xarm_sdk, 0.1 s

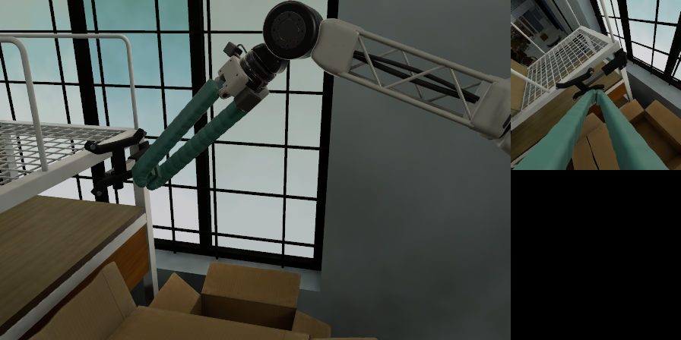R 1136 -103 1401, 72 -3 -69, -49 -72 -49, 0. Camera 737 611 1688, 22 -92 -33, -97 -24 0
arm.set_servo_cartesian([1136.3, -102.5, 1401.4, -144.7, -32.5, -55.4])
arm.set_gripper_position(0)

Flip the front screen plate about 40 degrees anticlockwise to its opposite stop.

arm.set_servo_cartesian([1144.2, -117.2, 1401.2, -144.7, -32.5, -55.8])
